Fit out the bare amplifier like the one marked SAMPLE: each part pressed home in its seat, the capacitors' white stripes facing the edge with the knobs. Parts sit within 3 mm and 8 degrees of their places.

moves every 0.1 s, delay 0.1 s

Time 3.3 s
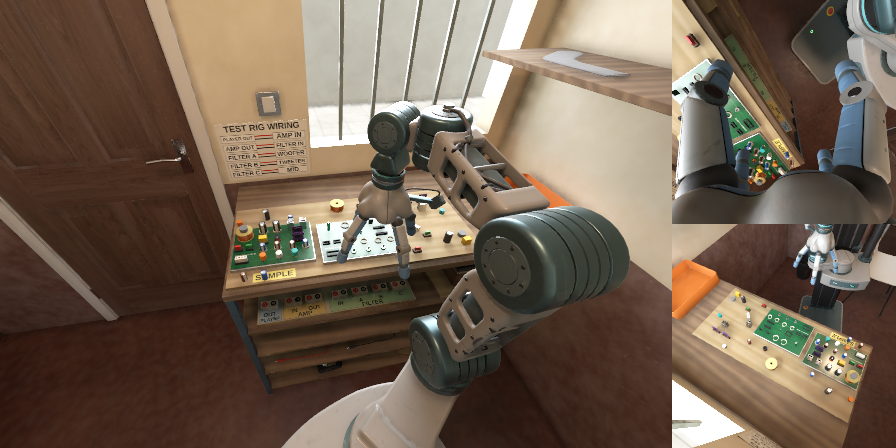C542 R522611357500600500411500455160t500407658i593500658m500593658r407500658e550555295

hold
R496501502
R482503508499500501500
R458508516498500502500
R431515522498500502500
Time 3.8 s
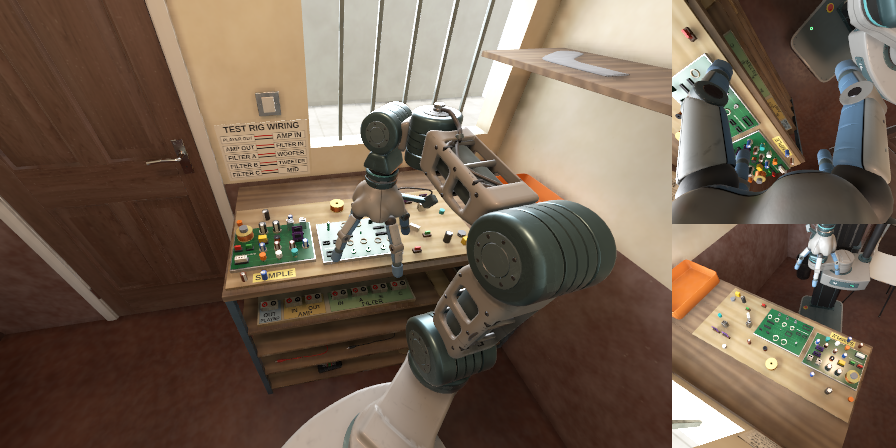C542 R514612361499600499411498455160t500407658i593500658m500593658r407500658e547554301

R409522521498500502500e465500547
R396528512e452503547
R396531502501500499500e443506538
R406531492503500498500e442508526
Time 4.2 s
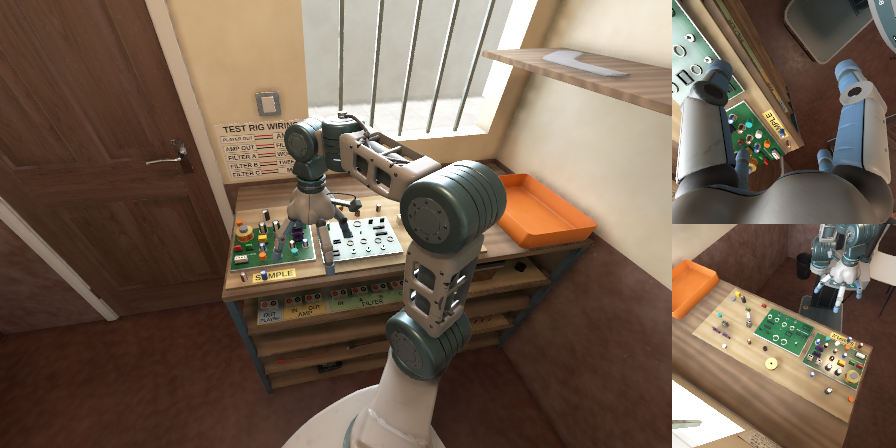C542 R479622366498600496411496455160t500407658i593500658m500593658r407500658e534555316

R428525487504500499500
R457516489504500500500
R481507494
hold
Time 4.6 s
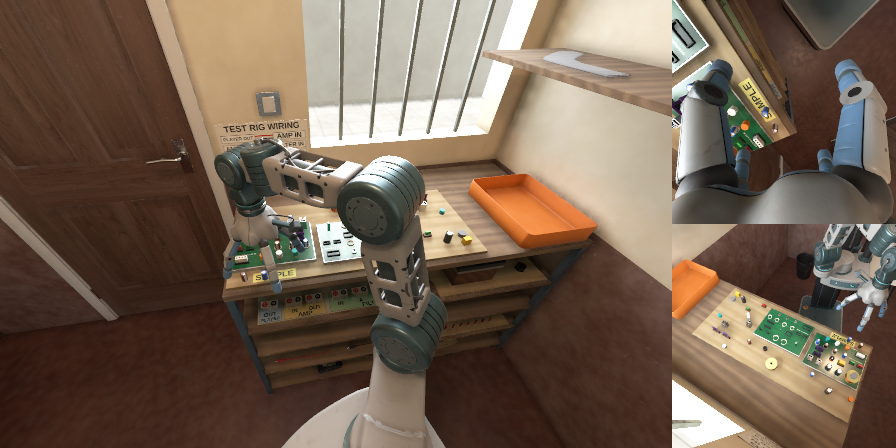C542 R453631362501600500411501455160t500407658i593500658m500593658r407500658e514558324

hold
hold
hold
R500498500
R501492501e501493501
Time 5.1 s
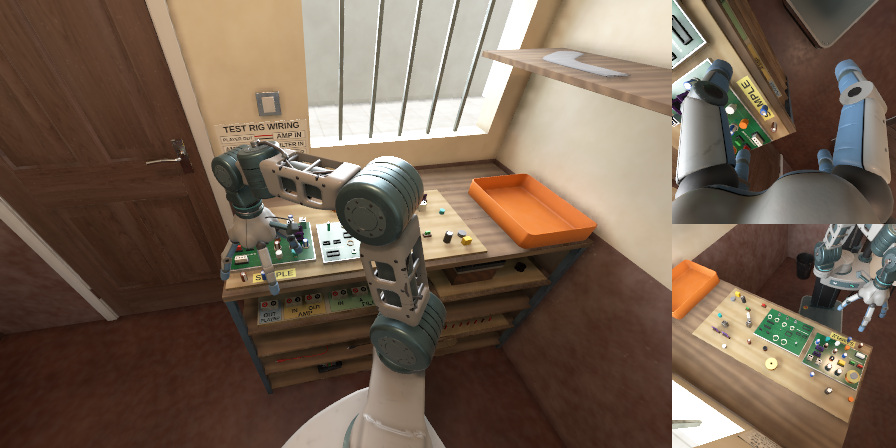C542 R453631362500600500411500455160t500407658i593500658m500593658r407500658e513558324

R500484501e500485501
R500481500e500480500
R500484499e500482500
R500491500e500489500
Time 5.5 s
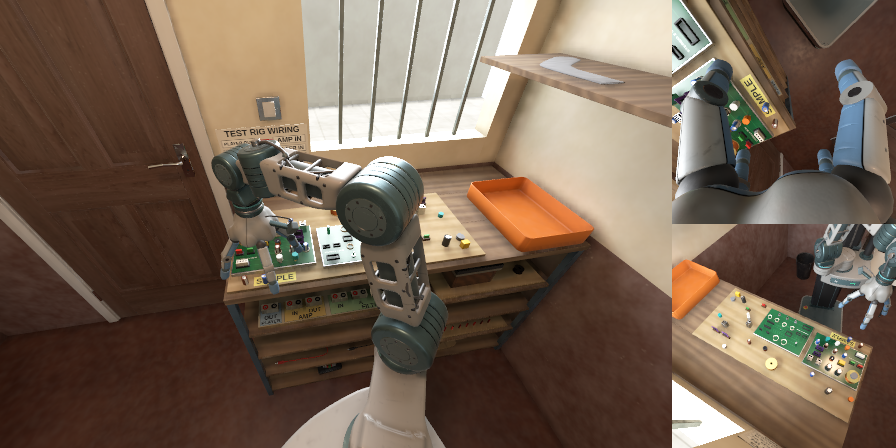C542 R453631362500600500411500455160t500407658i593500658m500593658r407500658e513558324

hold
hold
hold
hold
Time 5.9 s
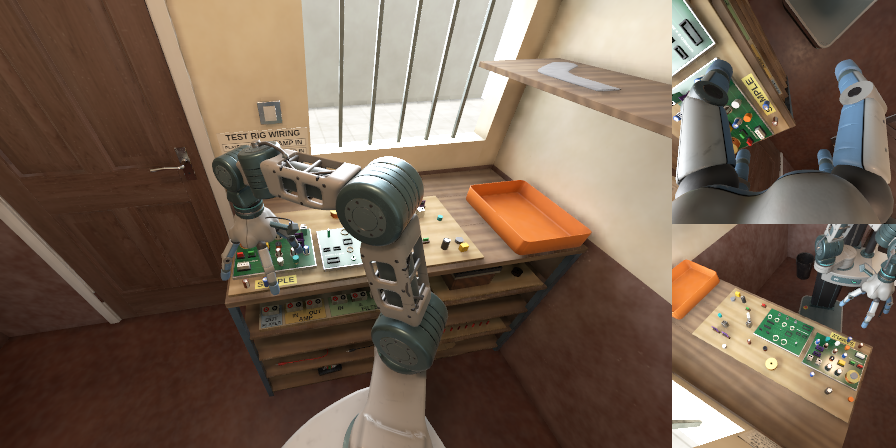C542 R453632362500600500411500455160t500407658i593500658m500593658r407500658e513558324

hold
B501500498
B503500489
R500500500 B507500474
R501500501 B511500458
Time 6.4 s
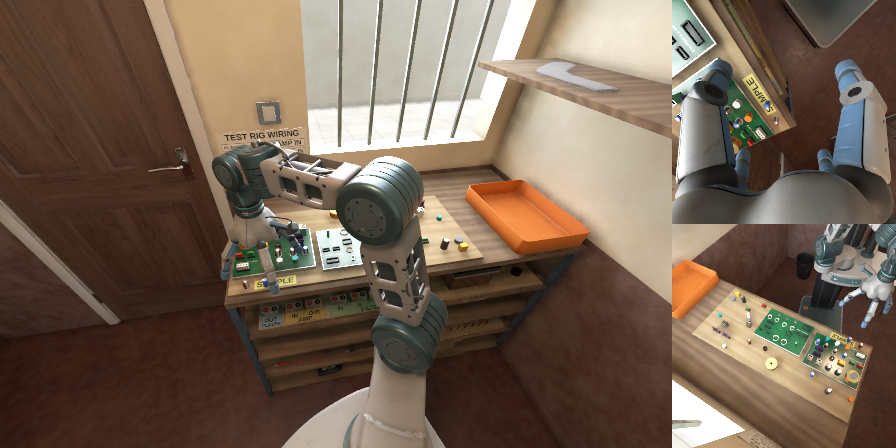C542 R453631363500600500411500455160t500407658i593500658m500593658r407500658e514558325

B515499446
R501500501 B517499437
B519499433
B519499432
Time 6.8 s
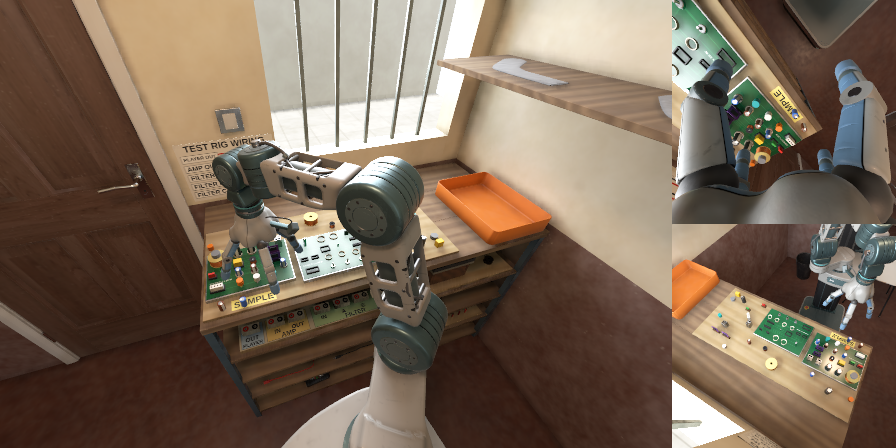C542 R453632363500600500411500455160t500407658i593500658m500593658r407500658e513558324

B518499434
B517499441
B514499452
B510499465
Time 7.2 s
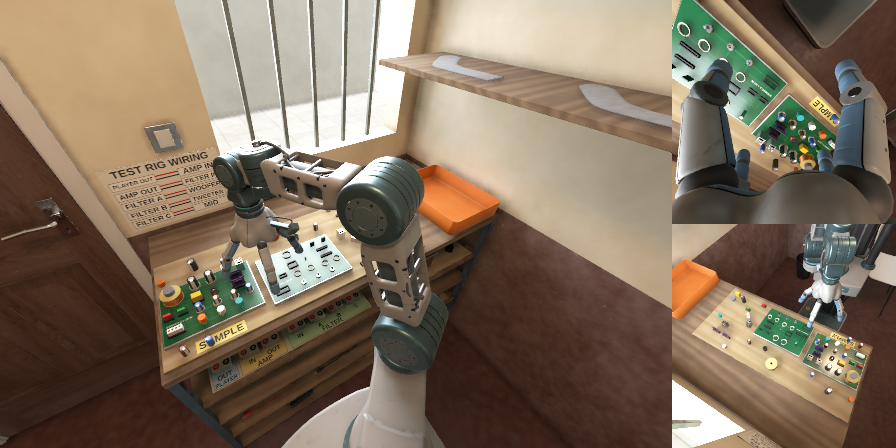C542 R453632363500600500411500455160t500407658i593500658m500593658r407500658e514558325

B506500480
B505500496
R499500499 B513500508
B527500518
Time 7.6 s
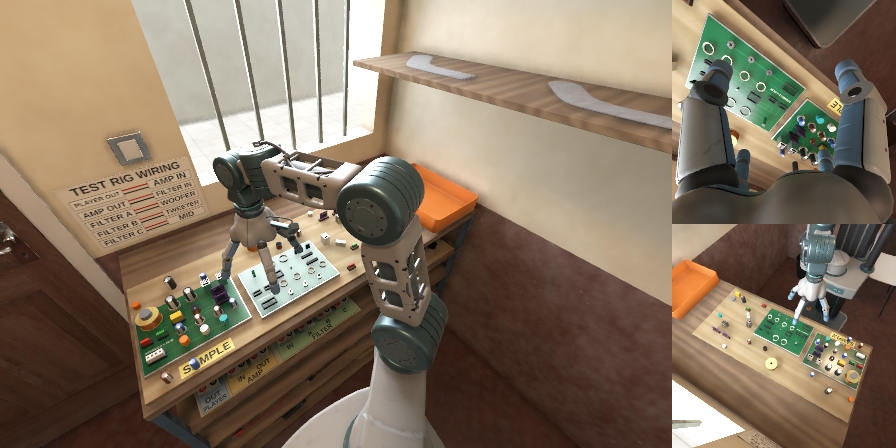C542 R453631363500600500411500455160t500407658i593500658m500593658r407500658e513558324

B541501526
R498501501 B550501531
B552501531
B546501527
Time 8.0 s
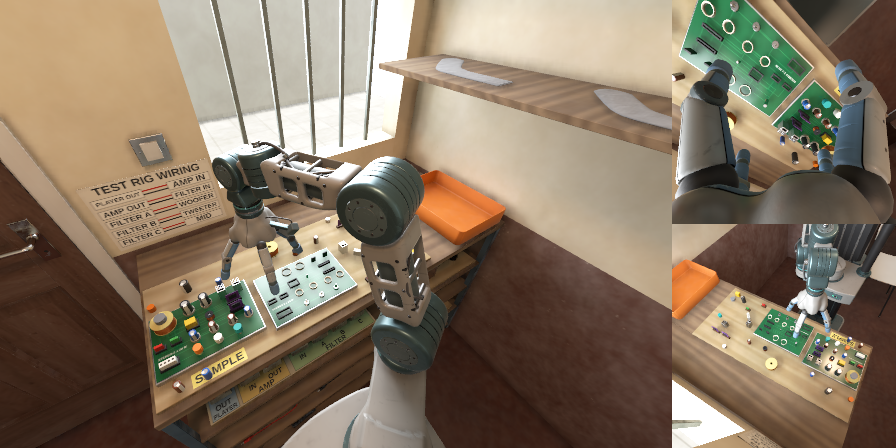C542 R453632362500600500411500455160t500407658i593500658m500593658r407500658e511558326

B536501521
B521500512
hold
R502499499
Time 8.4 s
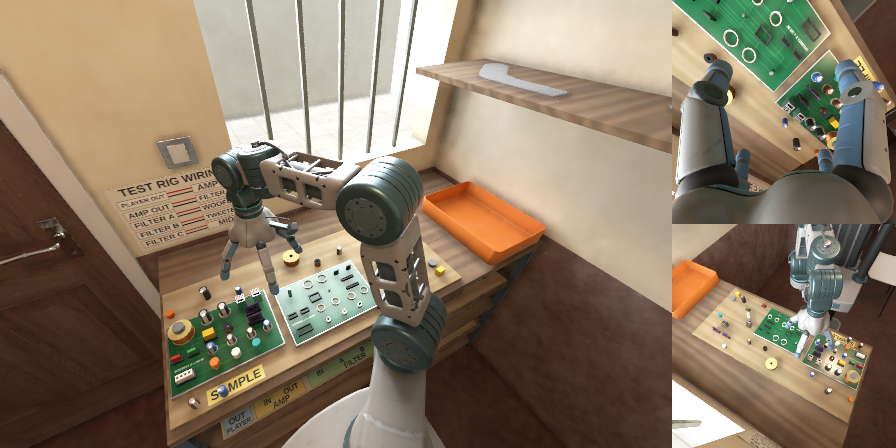C542 R453632362500600500411500455160t500407658i593500658m500593658r407500658e514558323

hold
hold
hold
hold
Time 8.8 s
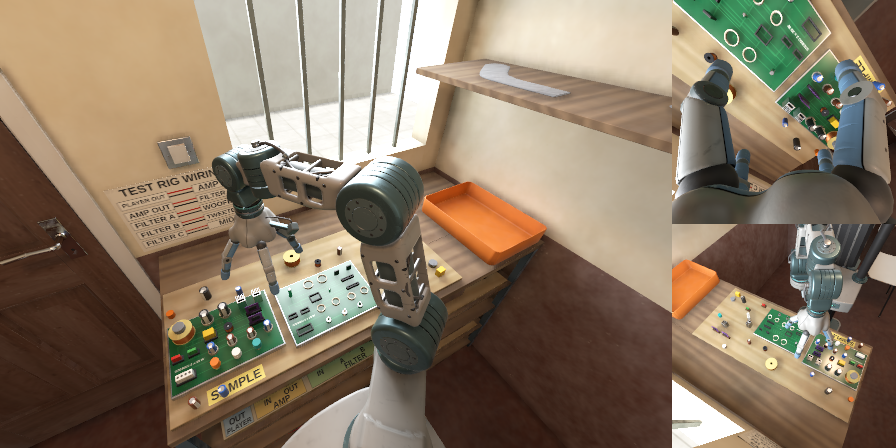C542 R453632362500600500411500455160t500407658i593500658m500593658r407500658e513558324

hold
hold
R494500499t500511500i490500500m500490500r510500500
R487500498t500512500i488500500m500488500r512500500
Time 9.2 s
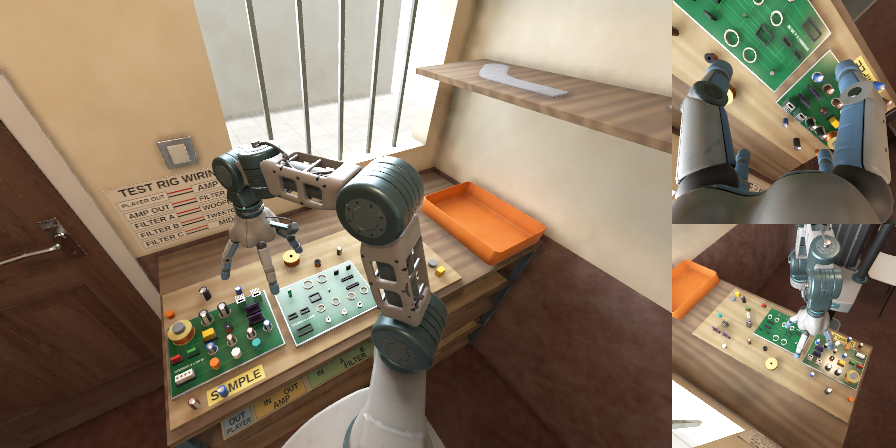C542 R452632362500600500411500455160t500407658i593500658m500593658r407500658e513558324

R480500497t500511500i489500500m500489500r511500500
R476500497t500510499i490500499m500490499r510500499
R469500496t500511500i489500500m500489500r511500500
R462500495t500511500i489500500m500489500r511500500
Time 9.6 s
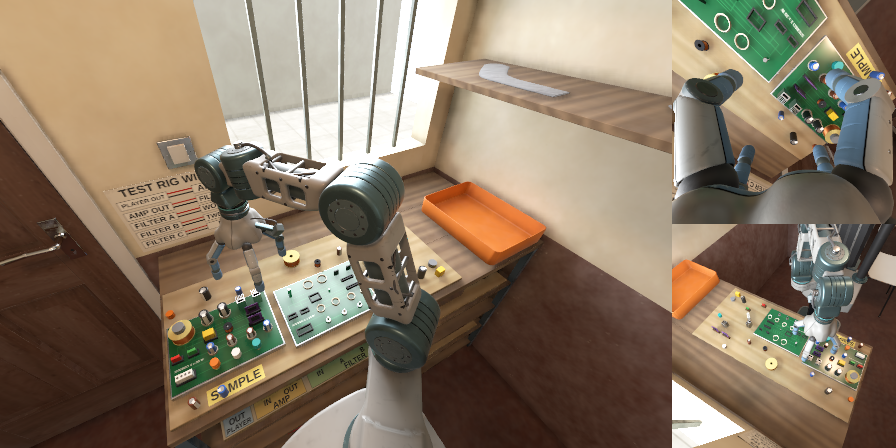C542 R444632361500600500411500455137t500423658i579500658m500579658r421500658e507559325

R458502494t500512500i489500500m500489500r511500500
R457504494t500511500i489500500m500489500r511500500
R457505494t500511500i489500500m500489500r511500500
R457507494t500512500i489500500m500489500r511500500
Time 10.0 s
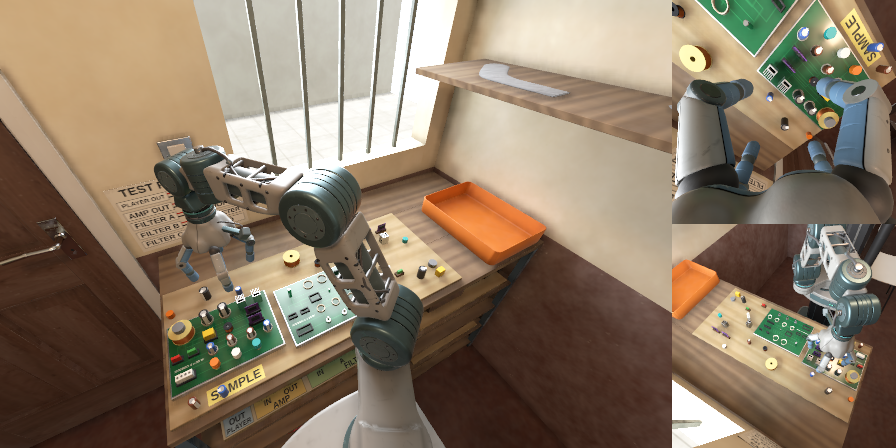C542 R424633359501600500411500455107t500439658i564500658m500564658r436500658e489564328

R456517494500499501500t500512500i489500500m500489500r511500500
R456528494t500512500i489500500m500489500r511500500
R457535495t500512500i488500500m500488500r512500500
R457538494t500512500i488500500m500488500r512500500
